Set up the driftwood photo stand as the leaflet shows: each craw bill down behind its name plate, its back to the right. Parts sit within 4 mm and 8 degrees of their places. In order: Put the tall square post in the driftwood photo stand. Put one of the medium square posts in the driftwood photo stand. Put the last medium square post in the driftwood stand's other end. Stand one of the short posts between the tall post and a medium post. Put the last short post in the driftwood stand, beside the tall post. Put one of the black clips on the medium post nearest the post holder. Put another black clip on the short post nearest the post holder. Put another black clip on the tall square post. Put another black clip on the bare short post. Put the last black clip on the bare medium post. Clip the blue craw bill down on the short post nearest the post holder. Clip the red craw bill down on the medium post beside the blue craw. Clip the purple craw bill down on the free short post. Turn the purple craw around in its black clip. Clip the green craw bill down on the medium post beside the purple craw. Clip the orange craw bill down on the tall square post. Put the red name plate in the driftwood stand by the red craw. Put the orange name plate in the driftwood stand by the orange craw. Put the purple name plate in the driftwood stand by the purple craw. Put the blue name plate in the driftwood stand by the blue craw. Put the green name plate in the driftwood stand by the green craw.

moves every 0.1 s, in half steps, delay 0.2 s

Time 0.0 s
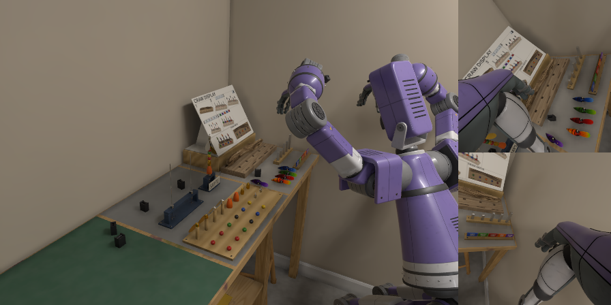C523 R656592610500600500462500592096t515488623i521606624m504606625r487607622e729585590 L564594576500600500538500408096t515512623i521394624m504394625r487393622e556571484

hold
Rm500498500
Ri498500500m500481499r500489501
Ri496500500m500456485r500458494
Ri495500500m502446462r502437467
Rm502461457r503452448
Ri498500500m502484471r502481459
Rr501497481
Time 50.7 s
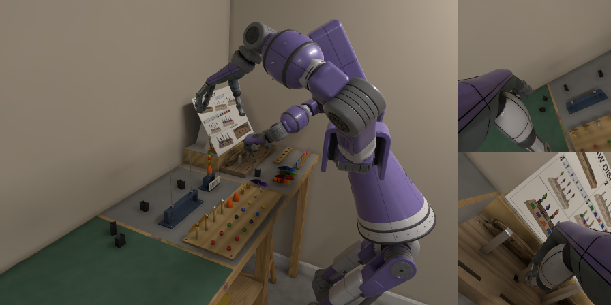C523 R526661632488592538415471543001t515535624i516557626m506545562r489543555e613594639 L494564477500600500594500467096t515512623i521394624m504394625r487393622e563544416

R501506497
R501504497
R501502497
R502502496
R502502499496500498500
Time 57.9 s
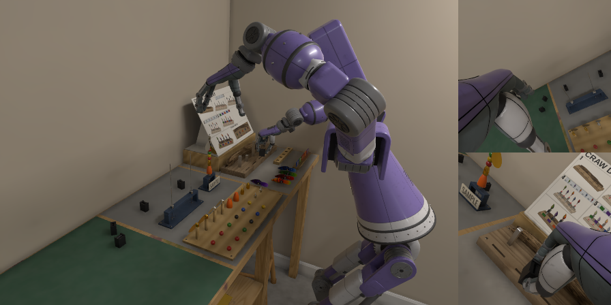C523 R544652632483598503404482520014t515526624i515565626m507544564r490541557e650597635 L494564477500600500594500467096t515512623i521394624m504394625r487393622e563544416

R523488610502516499500e510504494
R523492612500516500500e503506498
R520494612500516500500e494502501
R517498611502516499500e484496507
R512500607502516499500
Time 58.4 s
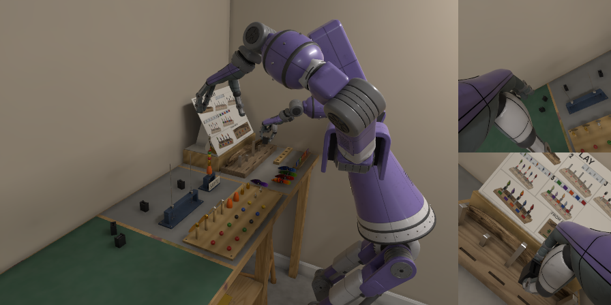C523 R550649658483598505407483532014t515526624i515565626m507545562r490542556e653598633 L494564477500600500594500467096t515512623i521394624m504394625r487393622e563544416

R510504594502514499500
R504504577500512500500
R498506552500508500500
R497504534502506499500
R499502517
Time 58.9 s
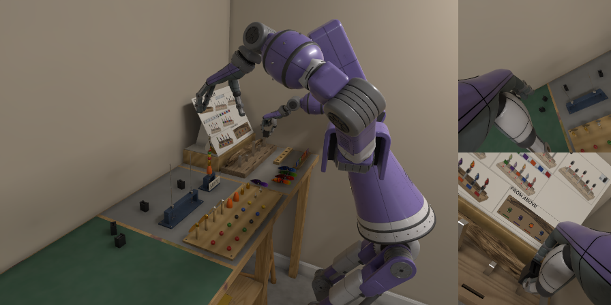C523 R553649684484599507412483544014t515526624i515565626m507545562r490542556e647596636 L494564477500600500594500467096t515512623i521394624m504394625r487393622e563544416

hold
R500500500501500502500
hold
R500502500
hold
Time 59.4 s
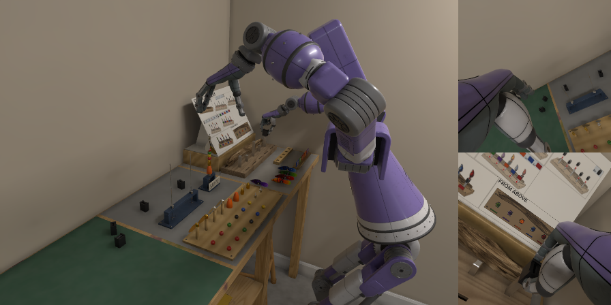C523 R553650688485599508413483546014t515526624i515565626m507545562r490542556e644595637 L494564477500600500594500467096t515512623i521394624m504394625r487393622e563544416

R499504498499500498500
R498506497495500496500
R499510498
R500510500
R500510500
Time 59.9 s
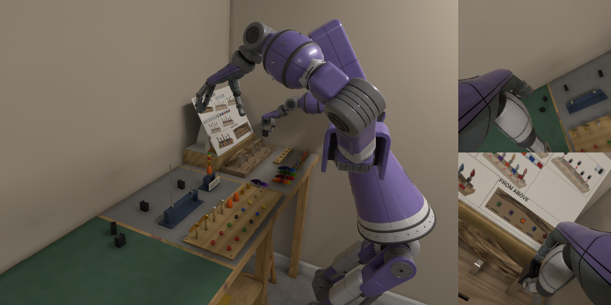C523 R552651688486599506413485546014t515526624i515565626m507545562r490542556e643595637 L494564477500600500594500467096t515512623i521394624m504394625r487393622e563544416

R500510500
R500512500
R501512502
hold
hold
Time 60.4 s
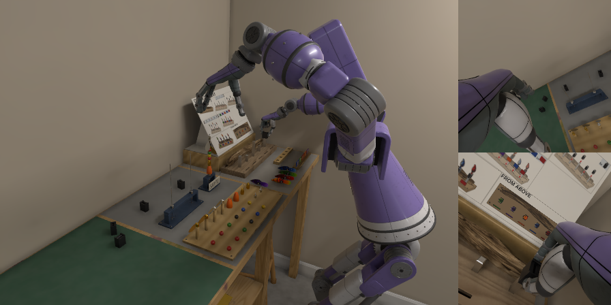C523 R552653688486599506412485546014t515526624i515565626m507545562r490542556e643595637 L494564477500600500594500467096t515512623i521394624m504394625r487393622e563544416

hold
Rt500505499i501495499
Rt500501500i500499500
Rt500499500i500501500
Rt500498500i500502500
Rt500498500i500502500
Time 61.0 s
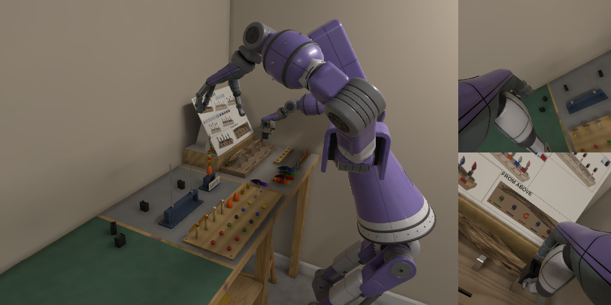C523 R552654688486599506412485546017t515524625i515567626m507545562r490542556e643595637 L494564477500600500594500467096t515512623i521394624m504394625r487393622e563544416

Rt500497500i500503500
Rt500493500i500508500m500499504r500499504
Rt500491500i500510500m500498507r500498506
Rt500494500m500498508r500498506
Rm499500506r500499506
Rm499501505
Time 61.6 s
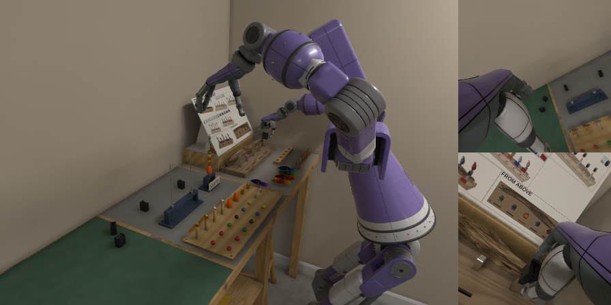C523 R553654688486599506412485546029t515516625i515577626m507543568r490541561e643595637 L494564477500600500594500467096t515512623i521394624m504394625r487393622e563544416

hold
Rm500500502r500500501
hold
R500492500
R500474500
R499456491
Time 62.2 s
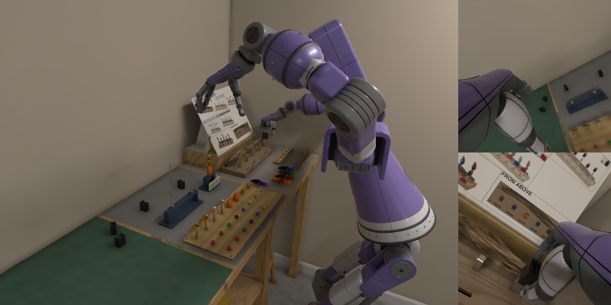C523 R552654688486599506412485546032t515515625i515579626m506543574r490540566e643595637 L494564477500600500594500467096t515512623i521394624m504394625r487393622e563544416

R497442479501500497500
R492434458500502496500
R486434434499504494500
R483442417499504494500
R479444406500502493500
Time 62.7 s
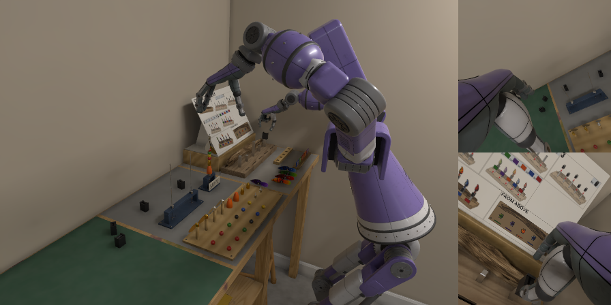C523 R551639680489599506413487547031t515515625i515579626m506543574r490540566e646595636 L494564477500600500594500467096t515512623i521394624m504394625r487393622e563544416

R481452405499502491500
R479456403498504492500
R479458403499504494500
R479460403499502494500
R479462403498502492500
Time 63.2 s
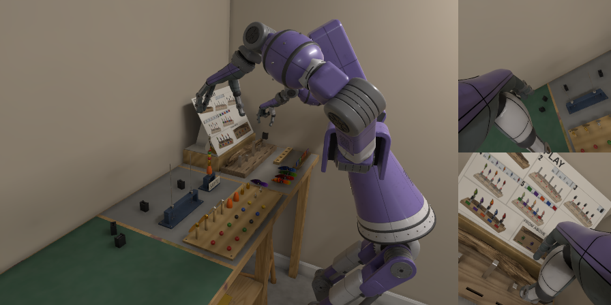C523 R546626655495600506414492550031t515515625i515579626m506543574r490540566e644593637 L494564477500600500594500467096t515512623i521394624m504394625r487393622e563544416

R477462399498502492500e448474510
R478464401498504492500e444464508 Le502496499
R480464400499504494500e439458504
R480466400499502494500
R480466400498502492500
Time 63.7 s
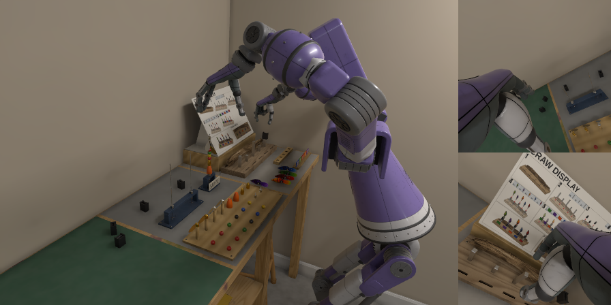C523 R541617632500600505415498553031t515515625i515579626m506543574r490540566e634588639 L494564477500600500594500467096t515512623i521394624m504394625r487393622e563544416

R478466397498502492500
R479468398499504491500
R478470401499504494500e416442476
R482472411499502494500
R484476421499502494500
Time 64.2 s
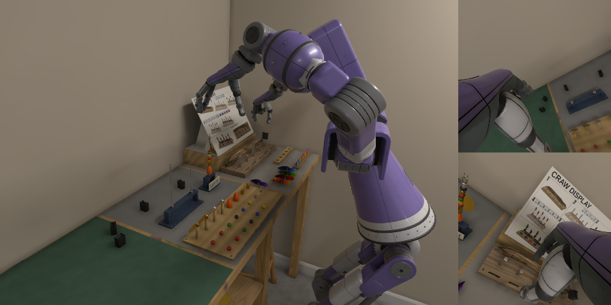C523 R537609605507600505417503555031t515515625i515579626m506543574r490540566e614575637 L494564477500600500594500467096t515512623i521394624m504394625r487393622e563544416

R487482438
R492488458499502498500
R497494483499500498500
hold
hold
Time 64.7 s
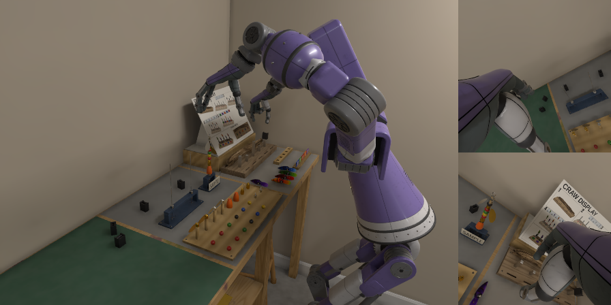C523 R533604589510599504418506557031t515515625i515579626m506543574r490540566e598565630 L494564477500600500594500467096t515512623i521394624m504394625r487393622e563544416

hold
hold
B500503500
B501506501
B502510502
R498500497 B504513502
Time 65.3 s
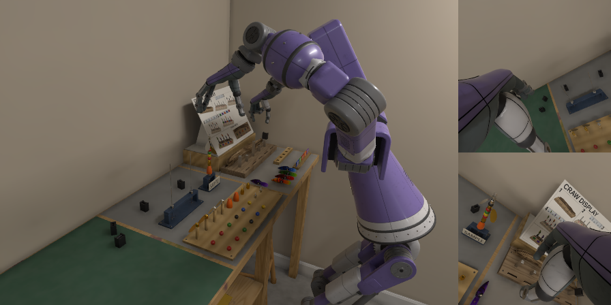C523 R533604589511599504418507556031t515515625i515579626m506543574r490540566e597565629 L494564477500600500594500467096t515512623i521394624m504394625r487393622e563544415

B504516502
B505519503
B505523504
B506525504
B507527504
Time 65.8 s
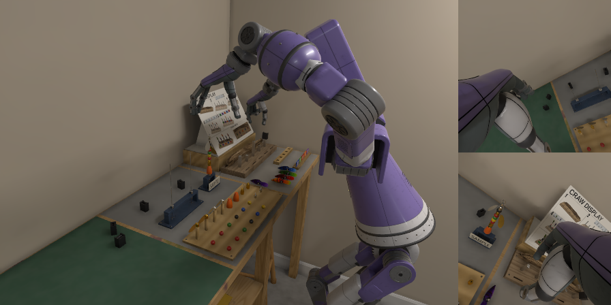C523 R529604582511599504417507556031t515515625i515579626m506543574r490540566e593565623 L490564470500600500595500467096t515512623i521394624m504394625r487393622e560544409

B507530504
B508533505
B508534505
B509536506
B509538506
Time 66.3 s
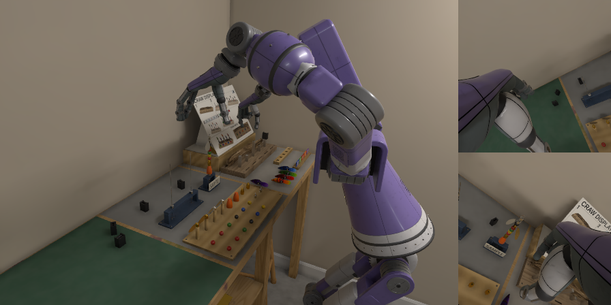C523 R518604566511599504416507554031t515515625i515579626m506543574r490540566e580565607 L482564453500600500595500469096t515512623i521394624m504394625r487393622e551544392

B509538506
B509540506
B509540506
B510541506
B510542506
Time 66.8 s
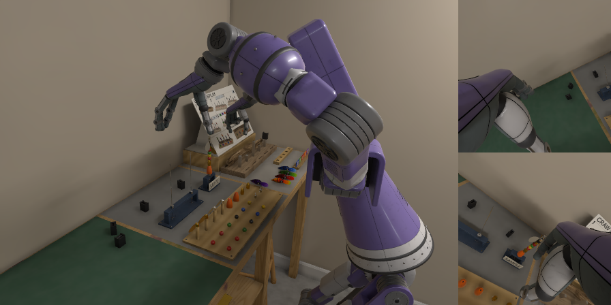C523 R507604548511599504415507552031t515515625i515579626m506543574r490540566e570565592 L473564435500600500596500471096t515512623i521394624m504394625r487393622e545544377

B510542506
B510541506
B510539506
B509539506
B508537506
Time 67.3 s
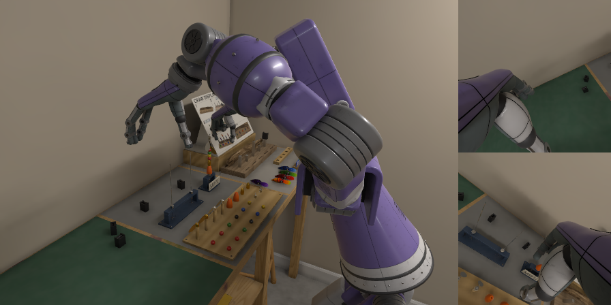C523 R493604525510599505414507550031t515515625i515579626m506543574r490540566e553565569 L462564410500600500596500473096t515512623i521394624m504394625r487393622e534544353

B508537506
B509535506
B508532505
B508530505
B507528504
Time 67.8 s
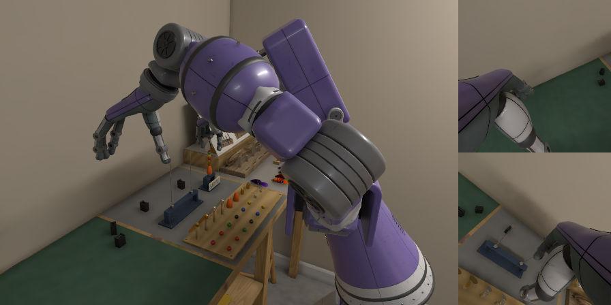C523 R482604506510599505413507549031t515515625i515579626m506543574r490540566e542565551 L453564390500600500597500475096t515512623i521394624m504394625r487393622e527544335

B506525504
B505523503
B504520503
B504517503
B503513502
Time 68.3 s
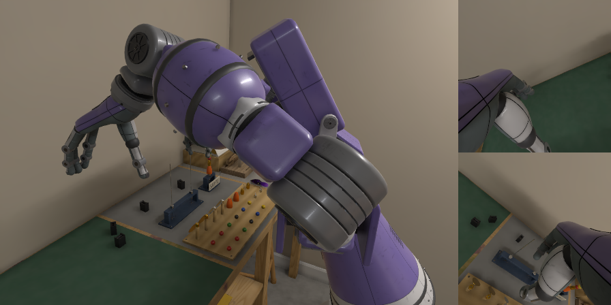C523 R475604492510599505412507547031t515515625i515579626m506543574r490540566e534565539 L447564376500600500597500477096t515512623i521394624m504394625r487393622e522544323

B503510501
B502507501
hold
hold
hold
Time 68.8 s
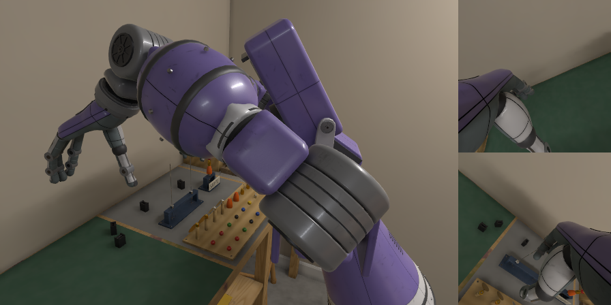C523 R472604486510599505412507547031t515515625i515579626m506543574r490540566e531565534 L445564371500600500597500477096t515512623i521394624m504394625r487393622e520544318

hold
hold
hold
hold
hold
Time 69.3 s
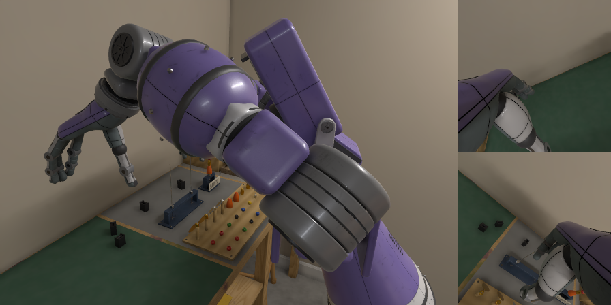C523 R472604486510599505412507547031t515515625i515579626m506543574r490540566e531565535 L445564371500600500597500477096t515512623i521394624m504394625r487393622e521544318

R497490514
R493482527499500498500
R488482547501502497500
R483490566501502497500
R478498585500502496500
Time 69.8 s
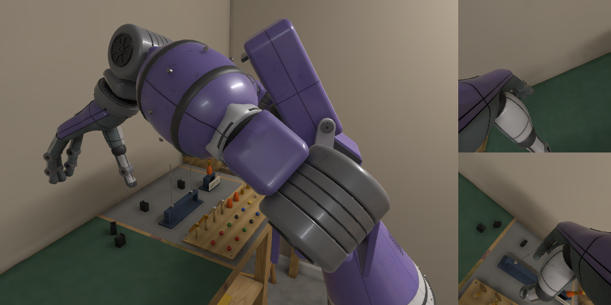C523 R471601490511599505412508547031t515515625i515579626m506543574r490540566e533566536 L445564371500600500597500477096t515512623i521394624m504394625r487393622e521544318

R474504597500502496500
R471508603501502495500e526520517
R472514605501502495500e522516513
R474514601502504496500
R473520604501504495500
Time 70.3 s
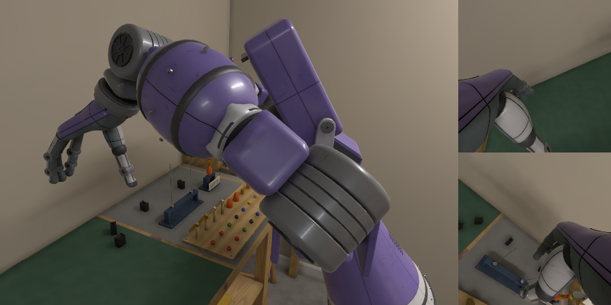C523 R465601511515599504413511548031t515515625i515579626m506543574r490540566e539571540 L445564371500600500597500477096t515512623i521394624m504394625r487393622e521544318

R473520600
R473524600501502497500
R475526599502502496500
R473528600501502495500e484506496
R472532598500502496500e480504493
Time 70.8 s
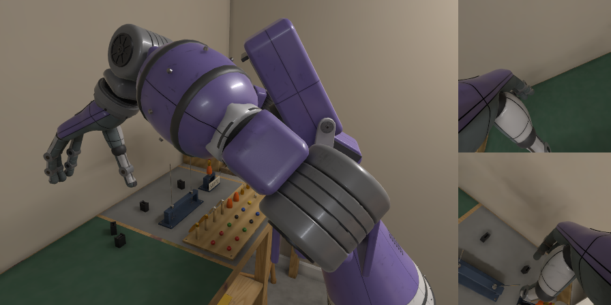C523 R459606538520598504415515550031t515515625i515579626m506543574r490540566e541575542 L445564371500600500597500477096t515512623i521394624m504394625r487393622e521544318

R471538596501504497500
R474546592502504496500
R477554583502502496500
R482572564502502496500
R487588540
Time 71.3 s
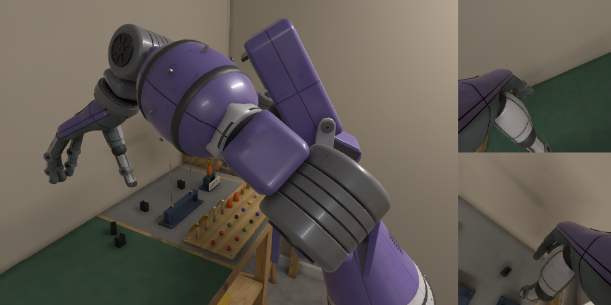C523 R452615563524597503417519553031t515515625i515579626m506543574r490540566e534578540 L445564371500600500597500477096t515512623i521394624m504394625r487393622e521544318

R492600518502500499500
R497606507e500534504
R500608500
R499602498
R499590498
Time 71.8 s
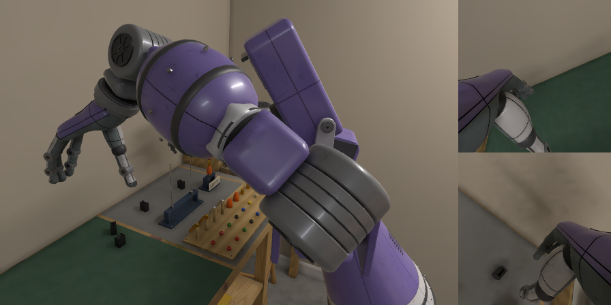C523 R450641573527596504418521553031t515515625i515579626m506543574r490540566e529588539 L445564371500600500597500477096t515512623i521394624m504394625r487393622e521544318

R499572498
R499558498
R499542498
R500524500
R501508502
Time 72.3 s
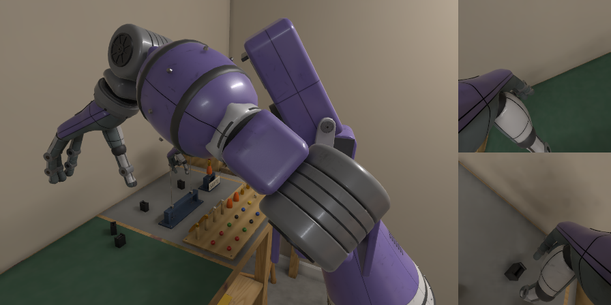C523 R450660573527596504418521553031t515515625i515579626m506543574r490540566e528595539 L445564371500600500597500477096t515512623i521394624m504394625r487393622e521544318

hold
R500500500
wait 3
R499500498
hold
hold
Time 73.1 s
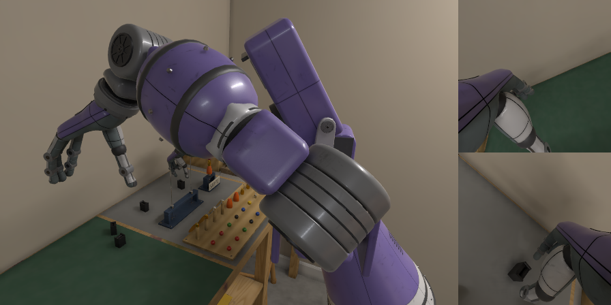C523 R450663573527596504418520553031t515515625i515579626m506543574r490540566e528596539 L445564371500600500597500477096t515512623i521394624m504394625r487393622e521544318

hold
R498512501498502501500t500505500i500493500
R497526499498504501500
R497534499t500505500i500493500
R499534498500502500500t500505499i500492499
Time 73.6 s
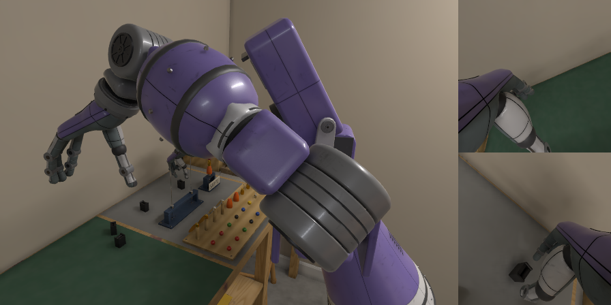C523 R449665573526596503418521554027t515517625i515575626m506543574r490540566e527597538 L445564371500600500597500477096t515512623i521394624m504394625r487393622e521544318

R500526500t500505499i500492499
R500522500t500504500i500493500
Rt500503500i500495500
Rt500502500i500497499
R500502500t501507499i501494498m500500497r500501498
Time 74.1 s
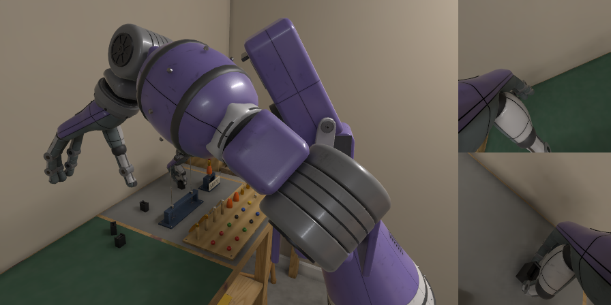C523 R449672573526596503419520555017t515523624i515565626m506543574r490540566e525601537 L445564371500600500597500477096t515512623i521394624m504394625r487393622e521544318

Rt501508498i501493497r500500497
Rt501510498i501492498m500500497r500500497
R500498500m500500497r500500497
R500480500m500500497r500500497e502484503
R501460502i501491498m500500497r500500497
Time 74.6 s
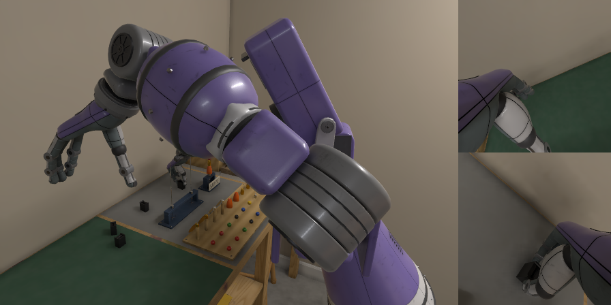C523 R449672573526596503419520555015t515524624i515565625m506543570r490540562e525601537 L445564371500600500597500477096t515512623i521394624m504394625r487393622e521544318

R501440502
R500426500m500500497r500501497
R499412498
R500396500m500500497r500501498
R501390502e503452501
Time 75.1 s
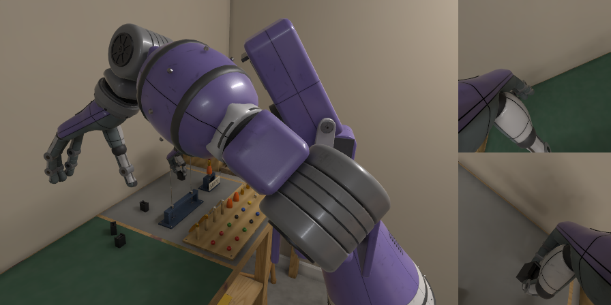C523 R449656573526596503419520555015t515524624i515565625m506544566r490541557e528593539 L445564371500600500597500477096t515512623i521394624m504394625r487393622e521544318

R500390500m500501498r500501499
R499392498
R501392495
R509402472500498500500
R515414442499498503500
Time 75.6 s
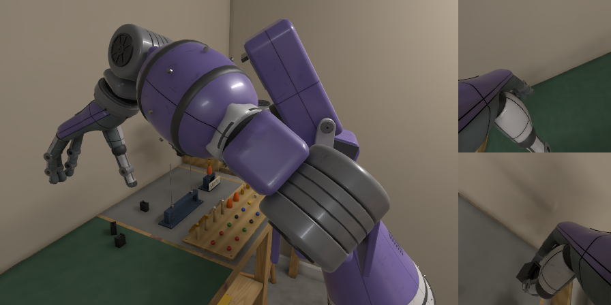C523 R449630573526597503419520555016t515524624i515565625m506544563r490542556e529584539 L445564371500600500597500477096t515512623i521394624m504394625r487393622e520544318

R520434421500498504500e539472511
R524446407500496504500e539476511
R525460401499496505500e534484510
R527464396499498505500
R527470396498498504500
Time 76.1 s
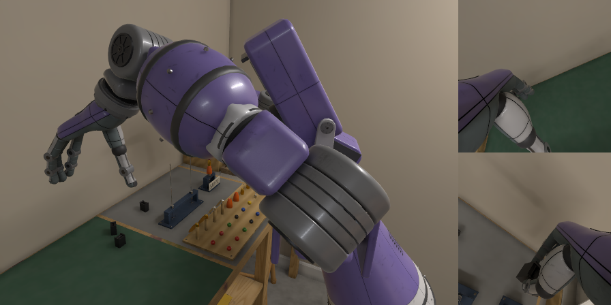C523 R454611555523597504417517553016t515524624i515565625m506545563r490542556e535577540 L445564371500600500597500477096t515512623i521394624m504394625r487393622e520544318

R527474396498496504500
R526476391498496504500
R527478393498498504500e499480494
R526480391499498505500e495476491
R526484391499496505500
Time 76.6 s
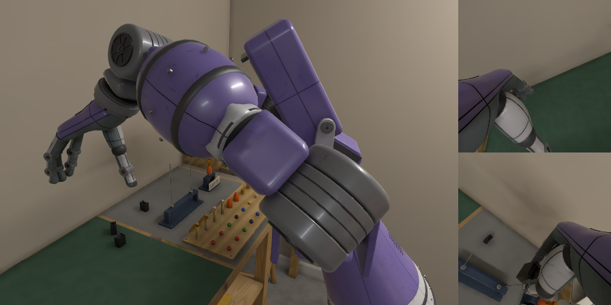C523 R460604528518598504415513551016t515524624i515565625m506545563r490542556e540574541 L445564371500600500597500477096t515512623i521394624m504394625r487393622e520544318

R528488390499496503500
R526492391499496503500
R525496397498498504500
R523504410498498504500e473474479
R516512430499498503500
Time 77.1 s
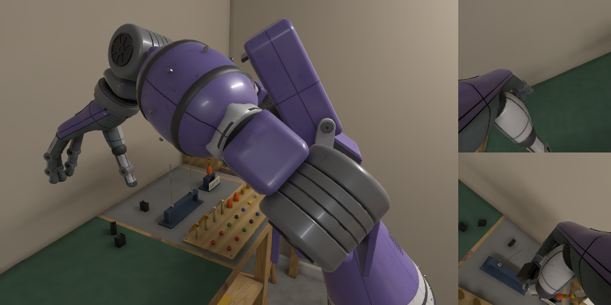C523 R467600500513599505413509549016t515524624i515565625m506545563r490542556e536568538 L445564371500600500597500477096t515512623i521394624m504394625r487393622e520544318

R513520451499498503500
R505518474
hold
R500500500
hold
